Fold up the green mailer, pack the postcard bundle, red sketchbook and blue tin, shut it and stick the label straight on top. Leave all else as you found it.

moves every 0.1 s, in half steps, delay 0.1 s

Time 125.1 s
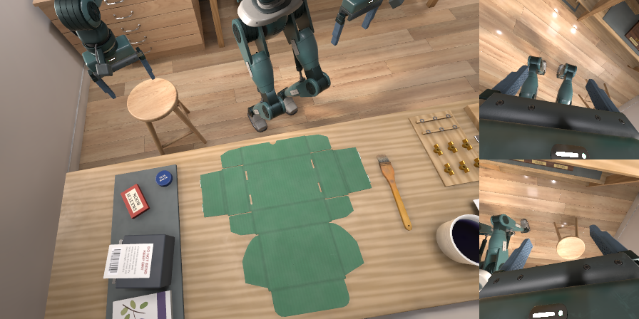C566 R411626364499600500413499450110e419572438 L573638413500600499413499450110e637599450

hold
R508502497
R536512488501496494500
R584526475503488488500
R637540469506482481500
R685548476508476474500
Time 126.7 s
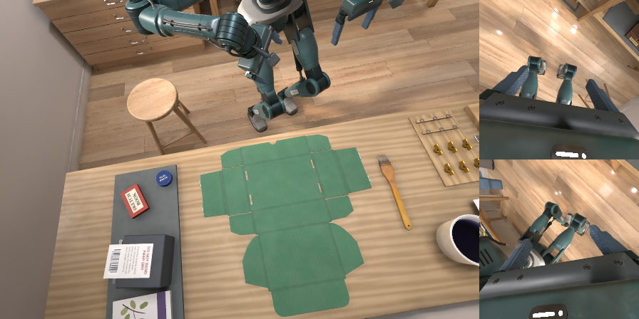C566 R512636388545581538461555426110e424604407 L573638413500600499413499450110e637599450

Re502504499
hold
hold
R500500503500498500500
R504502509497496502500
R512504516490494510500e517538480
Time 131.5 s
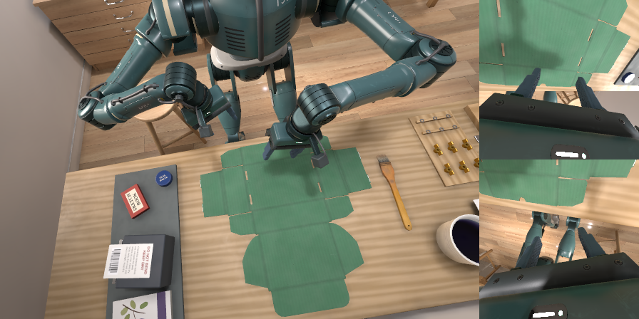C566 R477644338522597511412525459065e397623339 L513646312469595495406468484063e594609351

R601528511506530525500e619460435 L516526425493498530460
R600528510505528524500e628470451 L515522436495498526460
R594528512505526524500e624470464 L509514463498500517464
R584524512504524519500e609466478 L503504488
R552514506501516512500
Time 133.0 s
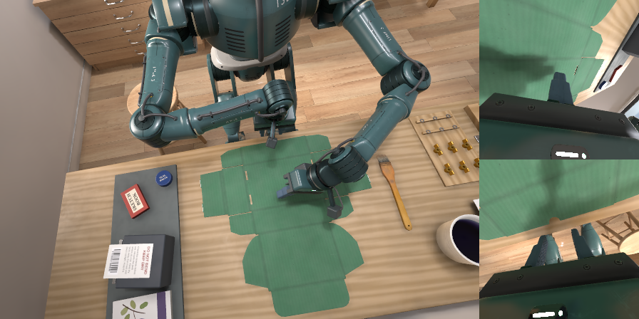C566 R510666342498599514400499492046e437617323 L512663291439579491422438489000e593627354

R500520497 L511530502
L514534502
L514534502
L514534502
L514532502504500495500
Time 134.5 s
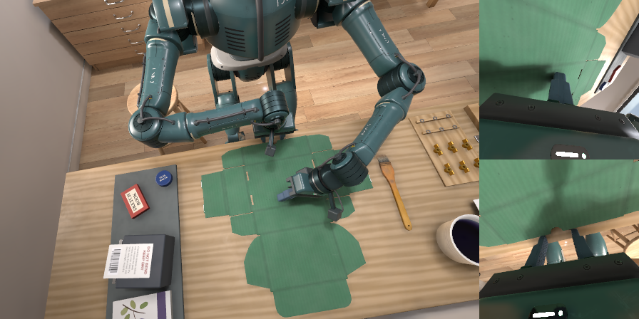C566 R511668339506599516401507491046e433620324 L513667290435575489425434490000e594631356

R500494493491480492500
R502484489484494489500
R502474486484502485500
R503470480483506480490
R500470473486506481500e462484506
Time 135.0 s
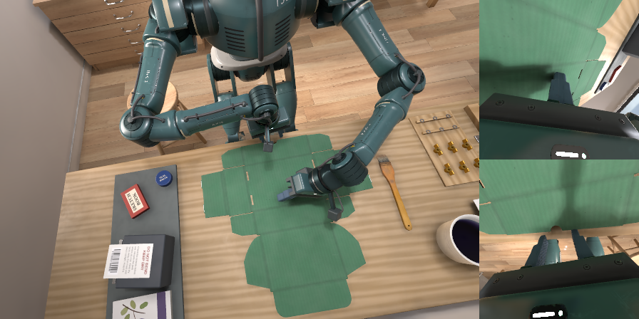C566 R510666339515599509404516479046e428620325 L513667290435576489425435490000e594630356

R498468467490508483479
R494476469495508486500
R494482465498510487483
R495482454494508485500
R495484444487508482485
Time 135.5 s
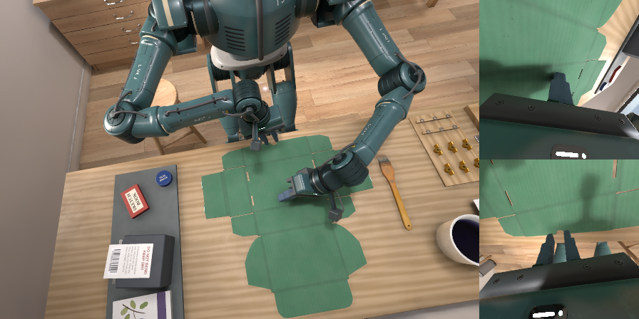C566 R509659331529596499405529485015e419617327 L513667290436576489425435490000e594630356

R495494434482508479500
R494508432480510477500
R500524437482510479500
R505534446482508483500
R506540458484508489500
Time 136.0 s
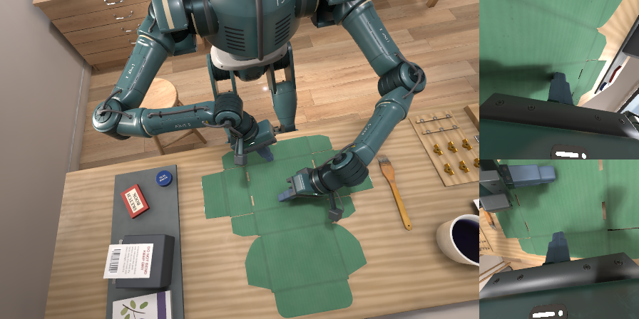C566 R508658315545587482411544487000e409621331 L513667290436576489425435490000e594630356

R504538469488508494500
R505524484
R502510493
Re499492498
hold
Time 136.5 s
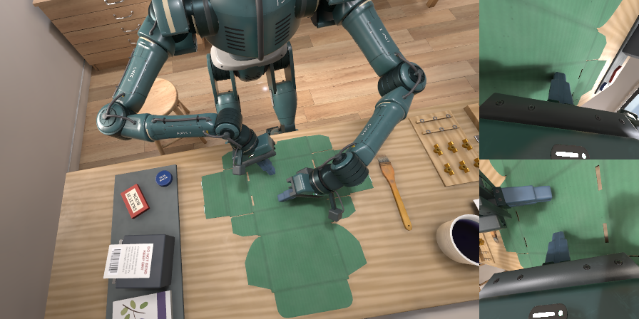C566 R509665309549583472413547487000e408626333 L513667290436576489425435490000e594630356

hold
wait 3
R502502496
hold
hold
hold
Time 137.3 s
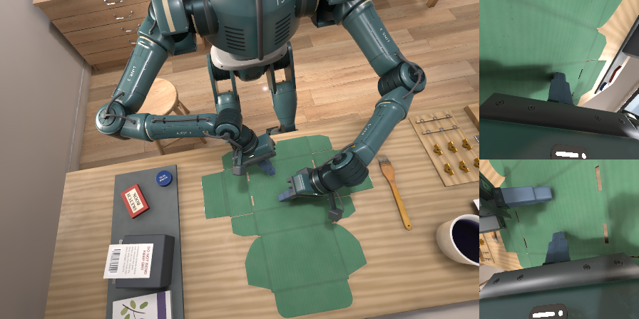C566 R509666309549583472413547487000e408625333 L513667290436576489425435490000e594630356

R501492512505500506510 L504538505
R503482528511498514514 L504542505
R507486542517498522500
R507498552520498527515
R507504560524498529500
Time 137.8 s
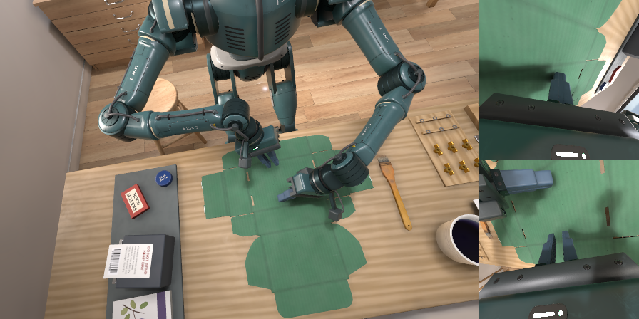C566 R510663316539590480408538490018e413622330 L513667290435575489425434490000e594630356

R507502560524498529510
R506500558523498530500
R506500558523498530510
R506500558524498529500
R505502556524498529504
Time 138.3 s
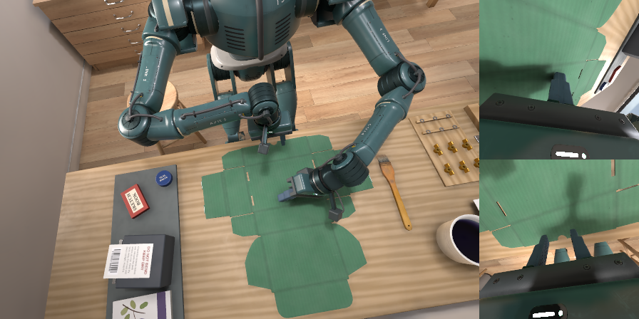C566 R512662332514599501401514494042e429618324 L513667290435575489425434490000e594630356

R505516546520498523500e551496494
R504530532512498516500e534506499
R501536514506498508500
R501532502504500502500
R502520496
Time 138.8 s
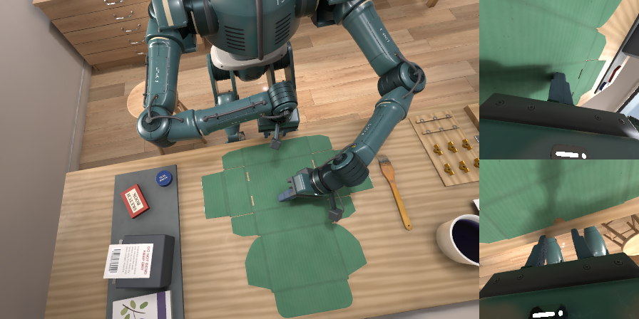C566 R513668342498599513400499493046e440619323 L513667290435575489425434490000e594630356

hold
R500506497
hold
R500506493
R497504482501498502500
R494504469
R496504471498498501500
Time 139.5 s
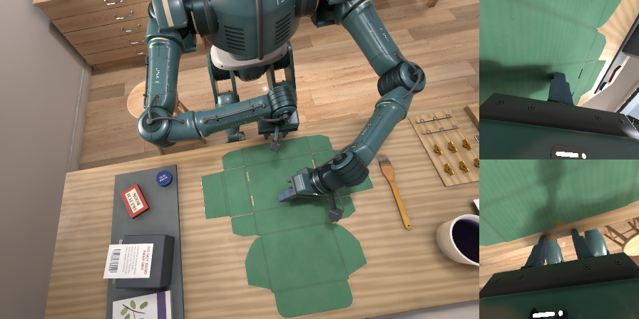C566 R513669341498599514400499492046e439621324 L513667290435575489425434490000e594630356

R497504480
hold
hold
R499500486500504487500
R498498484500502477500
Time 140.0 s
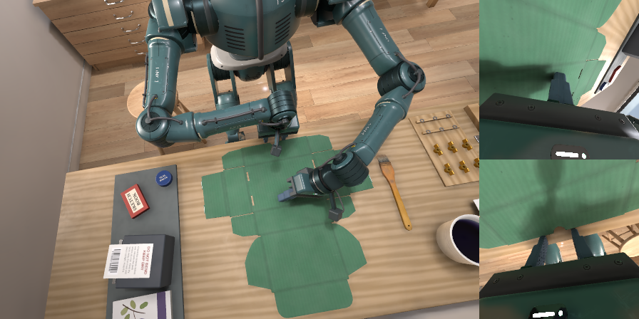C566 R512669339498599515401499490046e439620324 L513667290435575489425434491000e594630356

R498498484500488480500
R497500482496476488500
R498494484488482491500
R500486483482494489500
R502478479481502484500
